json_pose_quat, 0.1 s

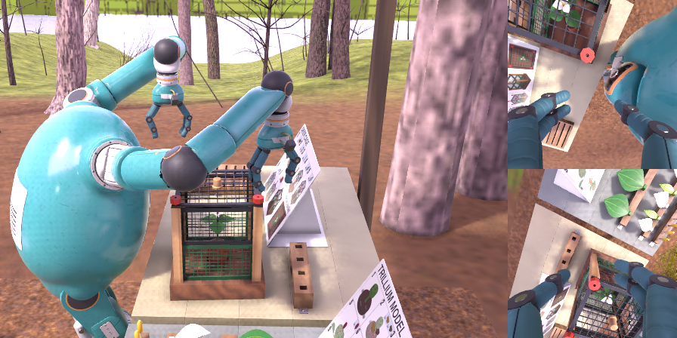R 334 -455 375, 0 -1 -100, -100 -2 0, 63, tips 0 -41 145, 12 40 146, -12 40 146. L 220 -35 376, -1 0 -100, -99 14 1, 63, tips 0 41 146, 12 -40 146, -12 -40 147. Base. Camera -314 -1575 974, 43 81 -40, 89 -46 2
{"right": {"position": [0.334, -0.455, 0.375], "rotation": [0.003, 0.716, -0.698, 0.002], "gripper": 0.063, "thumb": [0.000, -0.041, 0.145], "index": [0.012, 0.040, 0.146], "middle": [-0.012, 0.040, 0.146]}, "left": {"position": [0.220, -0.035, 0.376], "rotation": [0.004, 0.654, -0.756, -0.004], "gripper": 0.063, "thumb": [0.000, 0.041, 0.146], "index": [0.012, -0.040, 0.146], "middle": [-0.012, -0.040, 0.147]}, "base": [0.000, 0.000, 0.000]}

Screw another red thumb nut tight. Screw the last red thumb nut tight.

{"done": true}
